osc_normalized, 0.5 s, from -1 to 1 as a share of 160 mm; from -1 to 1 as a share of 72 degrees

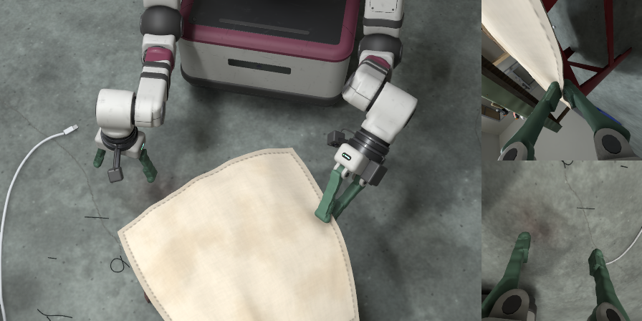R 494 -228 139, 4 -8 -100, -8 -99 7, 100. L 590 186 292, 75 -37 -55, -29 56 -78, 2. Camera 1052 140 1297, -47 -10 -88, -19 98 -1

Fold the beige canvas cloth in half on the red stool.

[0.000, 0.000, 0.000, 0.000, 0.000, 0.000, -1.00, -0.129, 0.135, -0.016, 0.174, 0.095, -0.001, 0.98]
